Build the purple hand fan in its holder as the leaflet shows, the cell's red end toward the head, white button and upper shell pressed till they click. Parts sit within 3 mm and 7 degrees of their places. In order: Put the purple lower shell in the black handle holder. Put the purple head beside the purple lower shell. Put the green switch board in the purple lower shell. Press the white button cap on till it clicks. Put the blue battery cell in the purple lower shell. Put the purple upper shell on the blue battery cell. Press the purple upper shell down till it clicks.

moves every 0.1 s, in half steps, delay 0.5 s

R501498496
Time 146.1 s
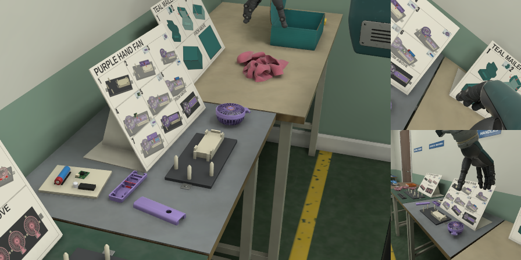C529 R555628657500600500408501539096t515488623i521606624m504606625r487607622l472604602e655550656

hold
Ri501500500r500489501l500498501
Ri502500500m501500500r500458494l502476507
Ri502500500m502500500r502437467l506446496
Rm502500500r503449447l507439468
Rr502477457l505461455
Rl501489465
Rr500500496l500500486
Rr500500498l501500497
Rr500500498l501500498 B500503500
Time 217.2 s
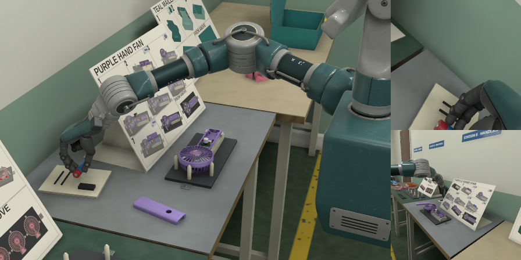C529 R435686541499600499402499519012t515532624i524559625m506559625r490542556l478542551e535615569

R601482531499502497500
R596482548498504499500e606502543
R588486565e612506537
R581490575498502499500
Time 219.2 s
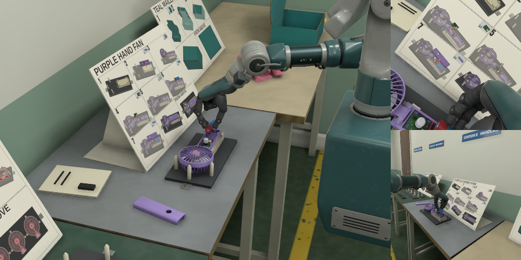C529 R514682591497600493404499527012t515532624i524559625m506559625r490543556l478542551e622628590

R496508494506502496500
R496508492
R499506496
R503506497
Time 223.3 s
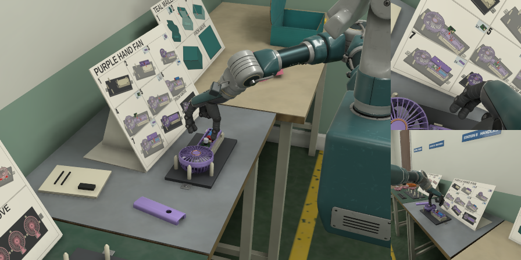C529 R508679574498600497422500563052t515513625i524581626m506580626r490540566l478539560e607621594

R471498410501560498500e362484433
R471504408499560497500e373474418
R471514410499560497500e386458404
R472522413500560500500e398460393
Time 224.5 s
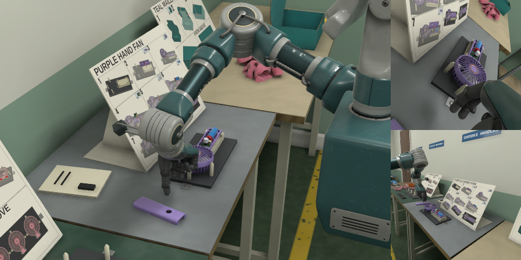C529 R490685522500600501536499593053t515513625i524581626m506581626r490540566l478539560e529603557

hold
hold
R501516496497500501500
R504530495497502501500
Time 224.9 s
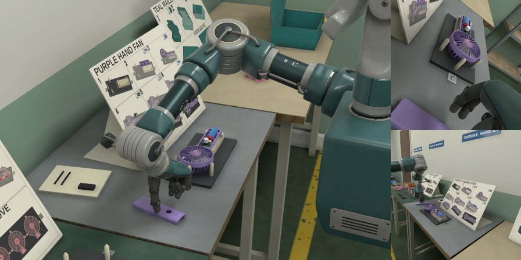C529 R487690513501600501554499584053t515513625i524581626m506581626r490540566l478539560e521610547

R504534495
R501524496
R501514496
R501504498499500502500
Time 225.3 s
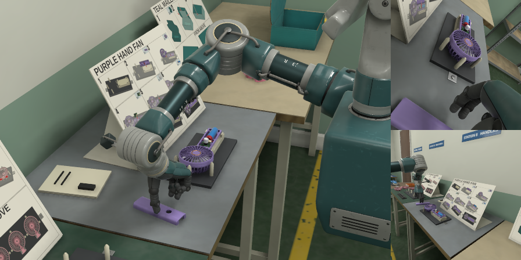C529 R487690513501600500554499584053t515513625i524581626m506581626r490540566l478539560e521610548

hold
hold
Rt500504500i500497500m500497500
Rt500507500i500495500m500495500
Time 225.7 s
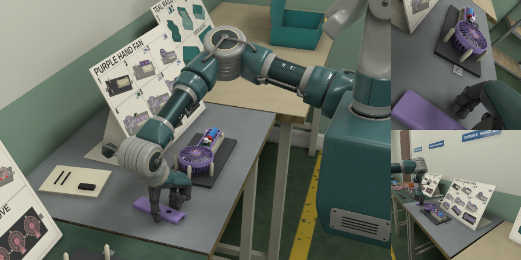C529 R487697513500600499554500584053t515513625i524581626m506581626r490540566l478539560e520613547

hold
Rt500505500i500495500m500495500
Rt500505500i500494500m500495500
Ri500494500m500495500
Rt499501500i500494500m500498500
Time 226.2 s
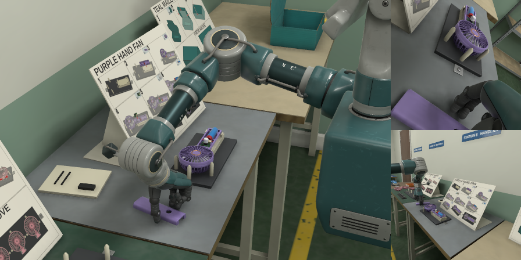C529 R487697513500600499554501584050t515515625i524580626m506579625r490540566l478539560e520614548

R503502497t499500500i500493500m501500500
Ri500496499
Rt500507499m500497499l501500499
Rt501512498i499496499m499495499r500500497l501500497
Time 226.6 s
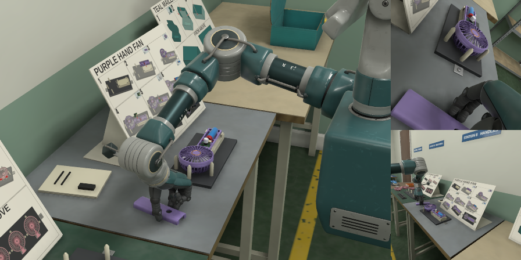C529 R487697513500600499554501584038t516521625i524575626m506573626r490540566l478539560e520613548

Rt502515497i499495499m499493498
R501500498i499494499r500500497l501500497
R501494498i499493499r500500497l501500497
R501486498t501513497r500500497
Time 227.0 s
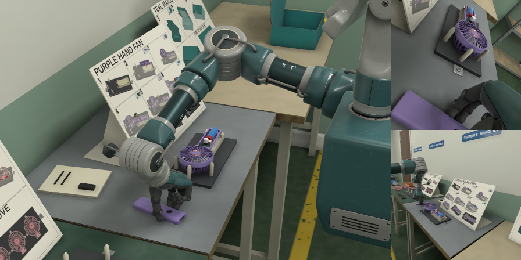C529 R488697513500600499554501584037t515520625i524572626m507573626r490540566l478539560e520613548

R501476498r500500497l500500498
R503472499r500500497l500500498
R503480499
Rr500501498l500501498
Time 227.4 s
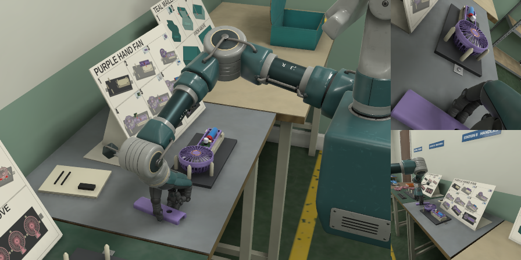C529 R488697513500600499554501584035t515523625i524572626m506572625r490540563l479539556e520613548

hold
hold
Rr499501499l500501499
hold
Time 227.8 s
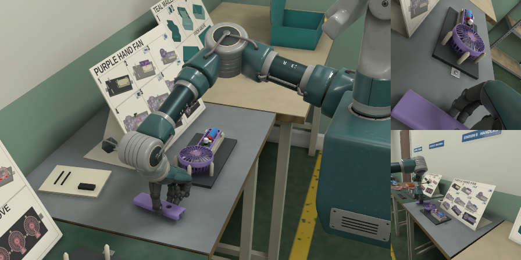C529 R487693513499600499554501584035t515523625i524572626m506572625r490540560l479539554e521611548

hold
Rr500501499l500501499
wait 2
R511486525502514501500
R521468551502530501500e529478541
R529452579502544501500e544452550
R532448588500550500500e555450556
R533450593500554500500e560466562
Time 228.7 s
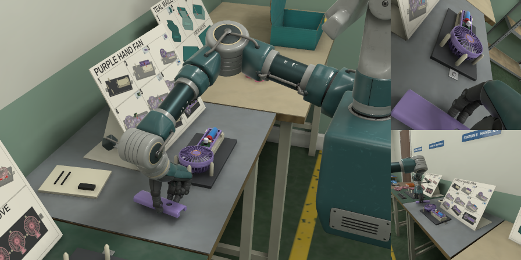C529 R488692513500600499554501584035t515523625i524572626m506572625r490542556l478542551e521611548

R534460595501554498500e563484565
R534476595503554499500
R534490595503554499500
R534498595503554499500
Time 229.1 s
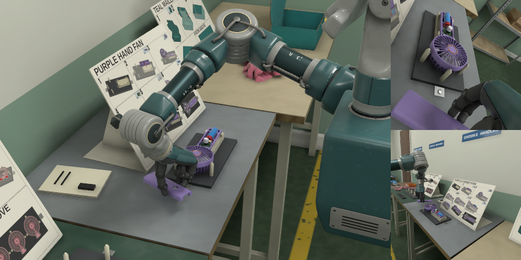C529 R492685525499600500572501570035t515523625i524572626m506572625r490542556l478542551e526606555

R534500595503554499500
R534500593503554499500
R533500593503554499500
R532502588503552499500
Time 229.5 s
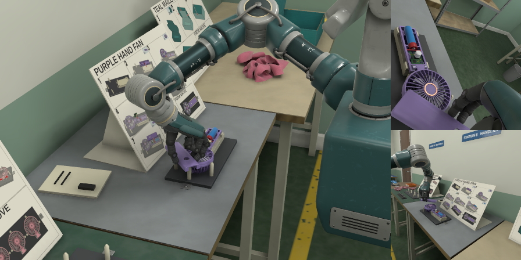C529 R499678545499600501593500537035t515523625i524572626m506572625r490542556l478542551e539601568

R529504579502546501500
R522510560502534501500
R515516537500522500500t500513497i499492498r500501499
R506516515
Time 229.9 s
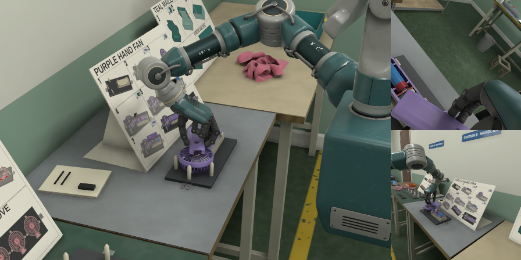C529 R505678565501600502600499499035t515523625i524572626m506572625r490542556l478542551e551604579

R501512503
R501504498502500501500
hold
hold
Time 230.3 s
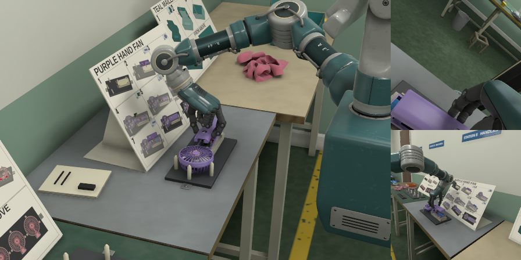C529 R511680580502600502596499470035t515523625i524572626m506572625r490542556l478542551e561607585

hold
R503508499
R504516499501502503500
R506514500
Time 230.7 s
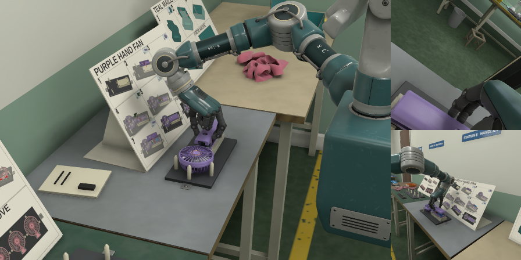C529 R511682582502600502595499468034t514522625i524571625m506572625r490543555l478542551e561609585

R504504499499502502500
hold
hold
hold
hold
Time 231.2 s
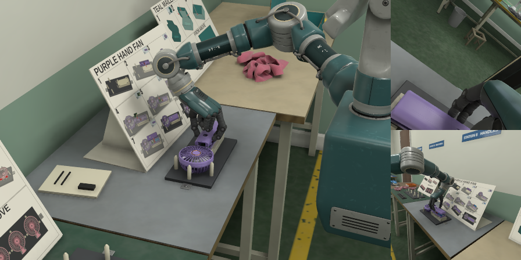C529 R511684582501600503594500467034t514522625i524571625m506572625r490543555l478542551e561610586

R501500498
hold
R501502498
hold
R501502496
R501502496
R501504498
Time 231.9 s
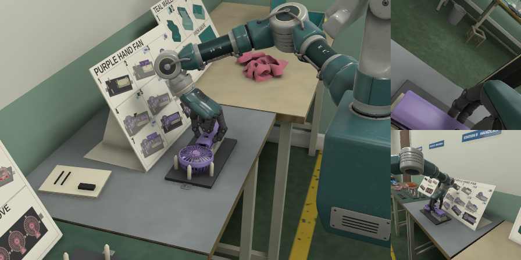C529 R512685582500600502594500466034t514522625i524571625m506572625r490543555l478542551e562610586

R501506498
R501506498
hold
hold
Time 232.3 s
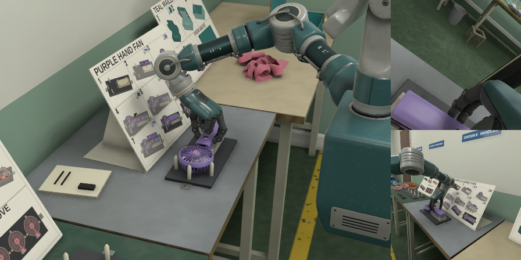C529 R512685582500600502594500466034t514522625i524571625m506572625r490543555l478542551e562610586

Rt501507499i499497500m500497500
Rt500500501i500499500m500499500
Rt500499500i500501500m500501500
Rt500499500i500501500m500502500
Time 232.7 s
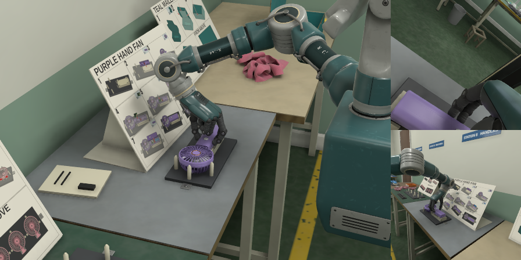C529 R512687582500600502594500466034t515522624i524571625m506572625r490543555l478542551e562611586

Rt500498500i500502500m500503500
Rt500497500i500503500m500503500
Rt500495500i500504500m500503500r500499504l500499503
Rt500497500
Rr500498507l501498506
Rr500499504l500499503
R501488496l501498503
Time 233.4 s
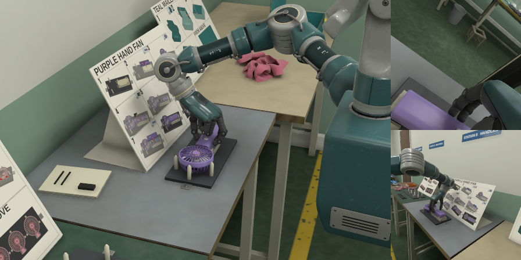C529 R512687582501600502594500466040t514520625i524574626m506575625r490543555l478542551e562611586

R501470498r500500502l501499503
R495464509499500502500r500499503
R482476528497498501500r500500502
R475494538496498501500r500500502l500500501
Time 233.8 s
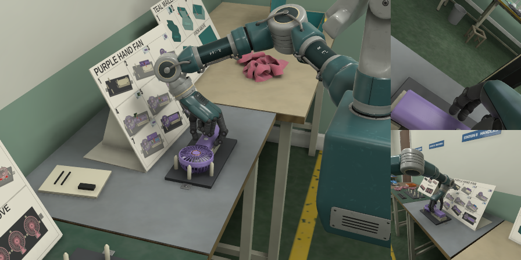C529 R512687582501600502594500466046t514516625i524577626m506577625r490541562l478540556e562611586

R475504536497498501500
R486508523499498502500
R495512509
R500516500
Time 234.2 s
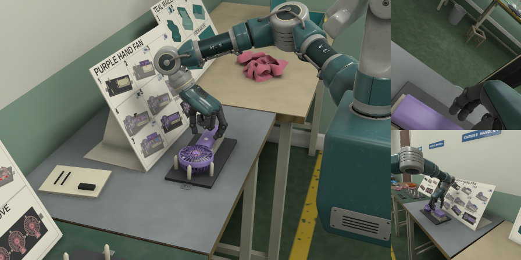C529 R511682584500600502594501467046t514516625i524577626m506577625r490540565l479539559e562609586

R501518498500500500500
R501524498
R501532498
R500534500
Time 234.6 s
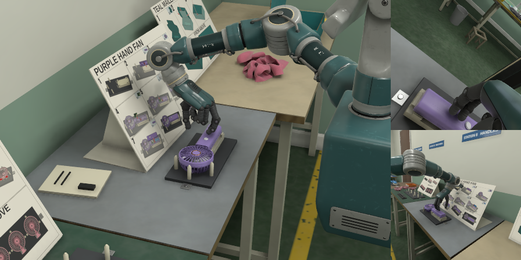C529 R506683590499600499595501468046t514516625i524577626m506577625r490540566l479539559e558611585

Ri500501501
Rm501502501
Ri500502501
hold
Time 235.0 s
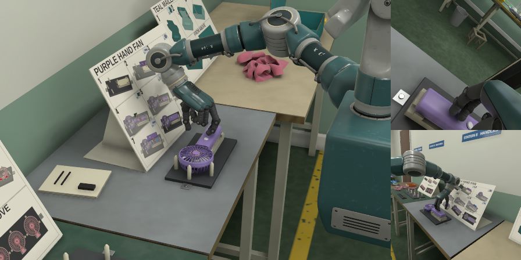C529 R507684590500600499595499468046t514516625i524577625m506577625r490540566l479539559e557612584

R500516500m501502502
R500492500i500502502
R501470498
R503454497m500501501e515472501
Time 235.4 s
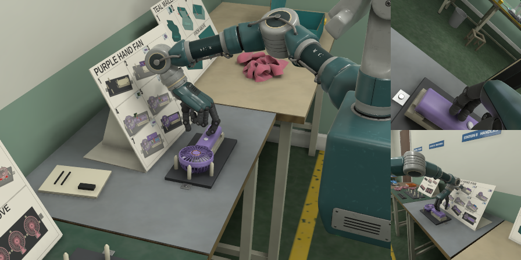C529 R507684590502600499595498468046t514516625i524577625m506577624r490540566l479539559e556613584

R504454493i500499499m499499499
R504474495
Ri500499499
R501500498
hold
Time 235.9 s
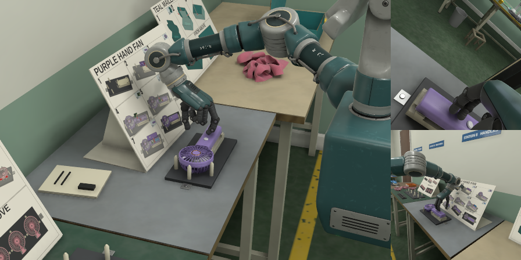C529 R506681591500600499595499468048t514516625i524579626m507579626r490540566l479539559e558610584

R506488494t501495499i500505500m500505500
R513468492t501489499i500511500m500511500
R523446489t500489500i500511500m500511500
R528434486
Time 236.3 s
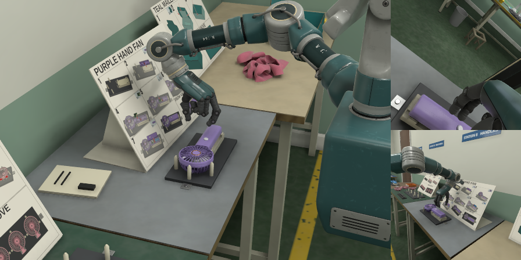C529 R506676590499600499595501468047t514516625i524578625m506578625r490540566l479539559e559608584

R530432485t500497500e531464502
R528434486e525452494
R525442487e521450488
R518454489e515460488
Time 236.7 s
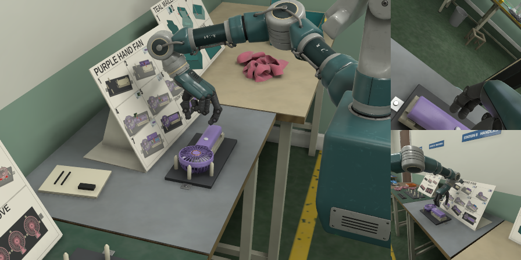C529 R507674590499600499595501468056t515512624i524583625m506582625r490540566l479539559e560607584

R513470492e507476492
Re501490496
hold
hold
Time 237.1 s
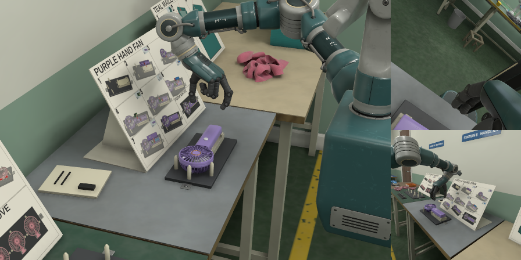C529 R513661588499600499595501468070t515504624i524589625m506589625r490540566l479539559e567599585

hold
hold
hold
hold
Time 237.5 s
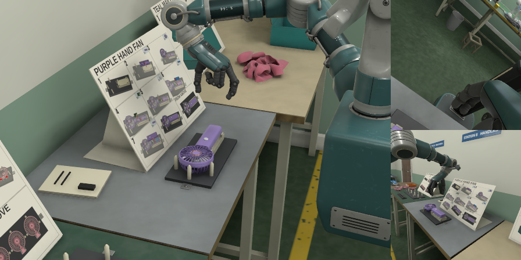C529 R516654586499600499595501468070t515504624i524589625m506589625r490540566l479539559e570593583

hold
hold
hold
hold
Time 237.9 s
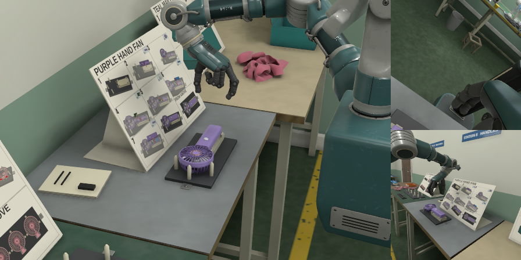C529 R516654586499600499595500468070t515504624i524589625m506589625r490540566l479539559e570593583

hold
hold
hold
hold
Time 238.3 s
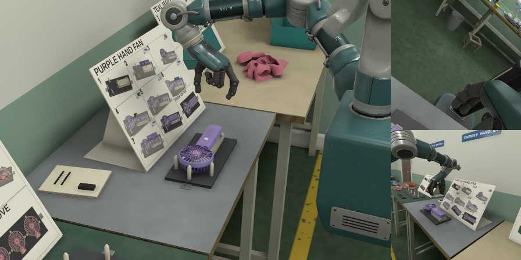C529 R516654586499600499595500468070t515504624i524589625m506589625r490540566l479539559e570593583

done
